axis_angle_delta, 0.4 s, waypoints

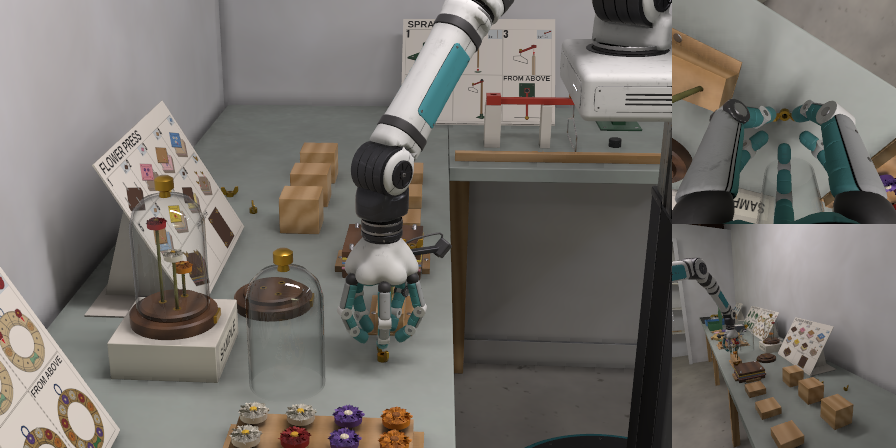R 479 505 50, 1 0 -100, 47 88 0, 42, tips 0 -29 146, 28 -9 147, 17 23 147, -17 23 146, -28 -9 147. Base. Camera 409 1856 730, 9 -93 -35, -100 -9 -1

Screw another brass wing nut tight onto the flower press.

position: 0.1 0.2 -3.6; rotation: -0.13 0.13 0.98 1.2; gripper: 4.2; thumb: 0.0 0.1 0.0; index: 0.0 0.0 0.0; middle: 0.0 0.0 0.0; ring: 0.0 0.0 0.0; little: 0.0 0.0 0.0
